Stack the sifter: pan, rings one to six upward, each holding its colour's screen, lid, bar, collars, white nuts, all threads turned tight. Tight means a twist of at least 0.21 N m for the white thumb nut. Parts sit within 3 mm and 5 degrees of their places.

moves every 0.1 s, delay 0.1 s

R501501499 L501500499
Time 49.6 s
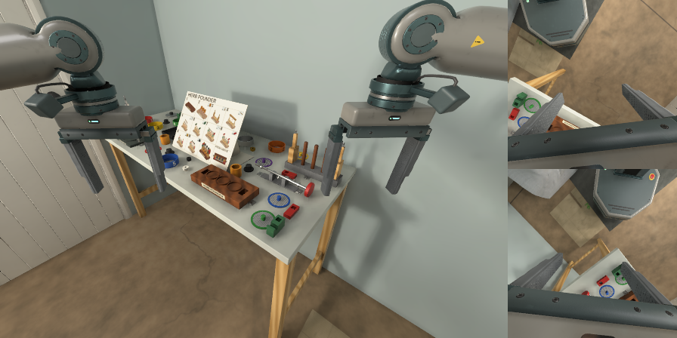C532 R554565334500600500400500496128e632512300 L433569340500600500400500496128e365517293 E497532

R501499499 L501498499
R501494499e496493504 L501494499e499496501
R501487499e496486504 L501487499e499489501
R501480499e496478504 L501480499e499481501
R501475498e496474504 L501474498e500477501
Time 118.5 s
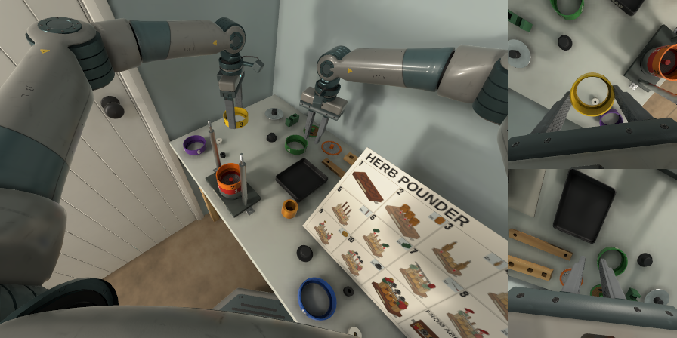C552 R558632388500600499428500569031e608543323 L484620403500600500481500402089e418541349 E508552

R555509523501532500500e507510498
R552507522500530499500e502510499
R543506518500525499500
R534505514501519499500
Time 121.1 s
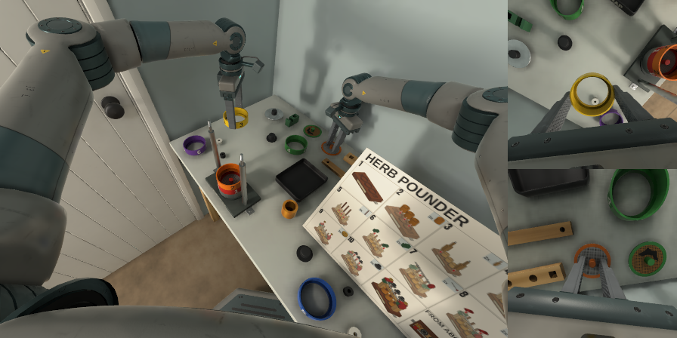C552 R581654399500600499467501595016e608558323 L484620403500600500481500402089e418542349 E508552

hold
hold
R500499498501500500495
hold
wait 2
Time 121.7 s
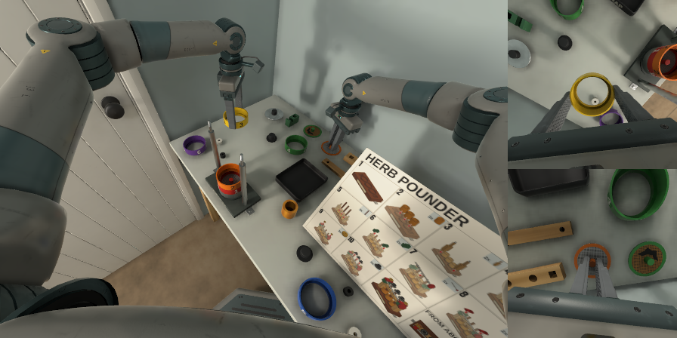C552 R581654398500600500467500595014e609558322 L484621403500600500481500402089e418542349 E508552

hold
R499484499
R498467499
R493449496
R485442491
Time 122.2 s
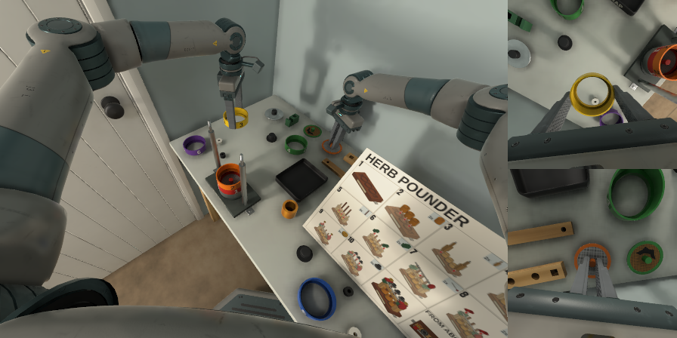C552 R580648398500600500467500595014e610553321 L484621402500600500481500402089e418542349 E508552

R473445484e500466500
R461452478e496468501
R451465473e492473502
R445473470499501500500
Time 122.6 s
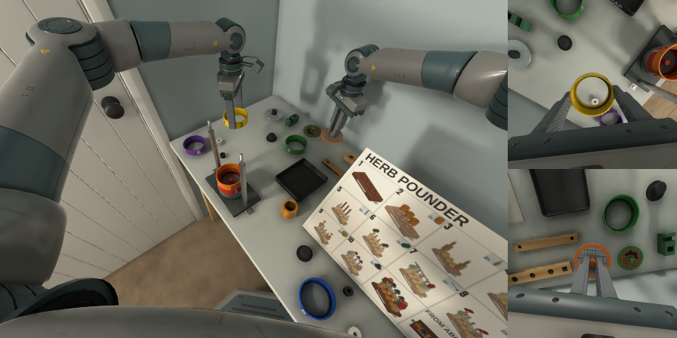C552 R570629393500600501468499595014e611540320 L484620403500600500481500402089e418542349 E508552

R443480468499506501500
R443481468499512501500
R443483468499518501500
R442483469500521500500
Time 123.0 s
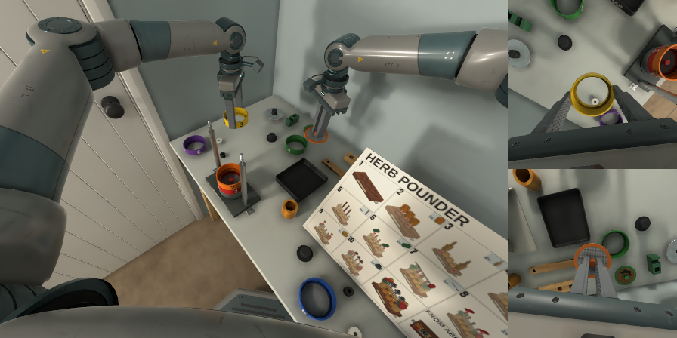C552 R550622383500600500476500597014e607533322 L484620403500600500481500402089e418542349 E508552

R442486469500523500500
R442488469500524500500e468485510
R443491469499524501500e466486510
R443494470499523501500
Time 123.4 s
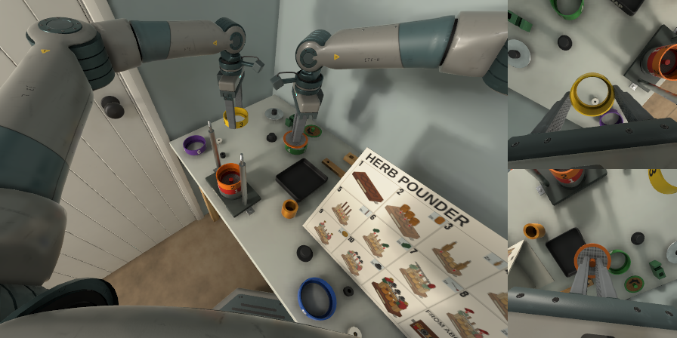C552 R530617372500600500504500600014e596527325 L484620403500600500481500402089e418541349 E508552

R443498471500523501500
R442502471500522500500
R441505471500516500500
R440506470500509500500
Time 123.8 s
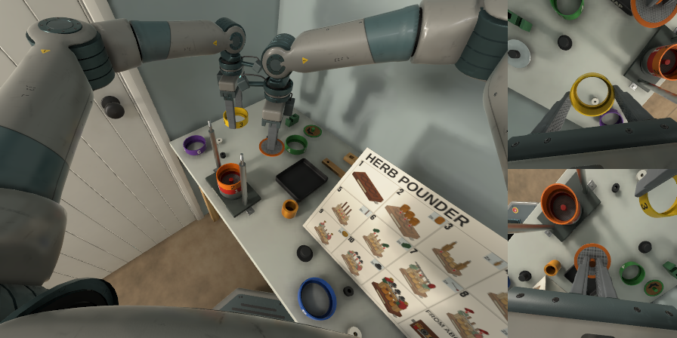C552 R509617362500600500531500595014e581524329 L484620403500600500481500402089e418542349 E508552

R442507471
R445506473
R454505477
R464504481500500501500
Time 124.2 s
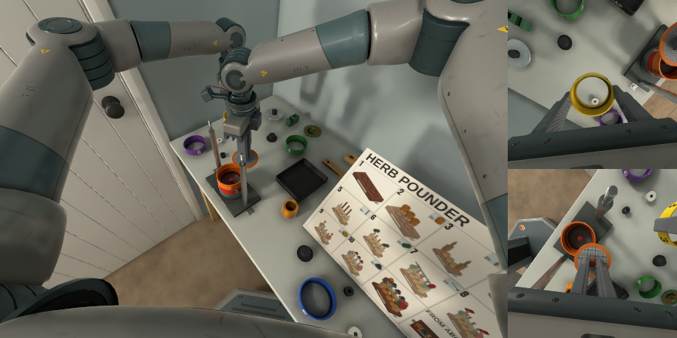C552 R489620353501600500536500593014e565525331 L484620403500600500481500402089e419542349 E508552

R479502488
R491501494e491500500
Re498500500
hold
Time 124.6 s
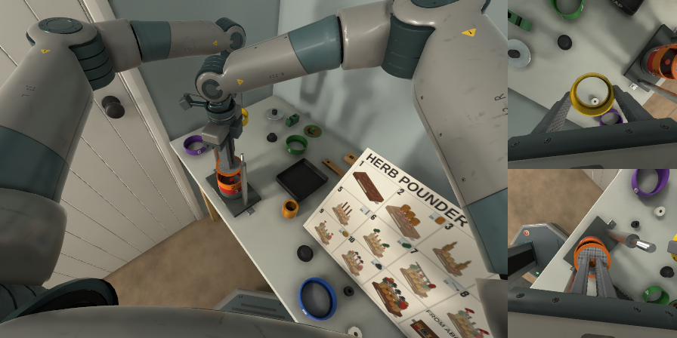C552 R481621349500600500536500593014e560525332 L484620403500600500481500402089e419542349 E508552

hold
R501511497
R502523496
R502529496
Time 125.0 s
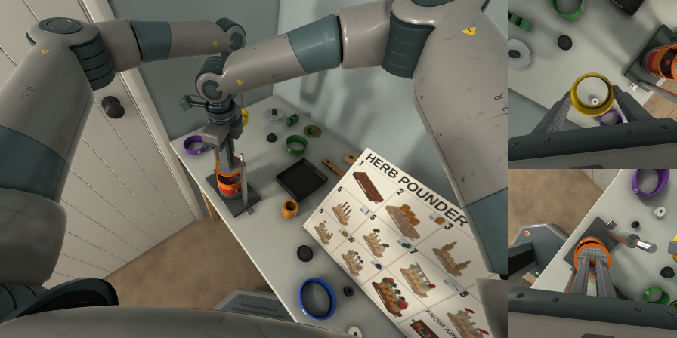C552 R481623349500600500536500593014e560528332 L484620403500600500481500402089e419542349 E508552

R502525498
R501520498
R501517498
R501513499
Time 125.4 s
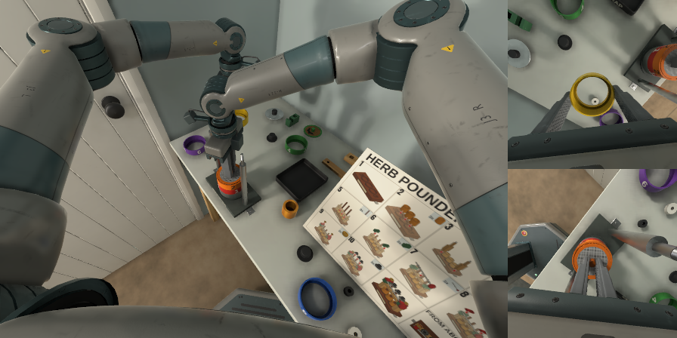C552 R482632348500600500536500593014e559533333 L484620403500600500481500402089e419542349 E508552

R501510499
hold
hold
R501499499
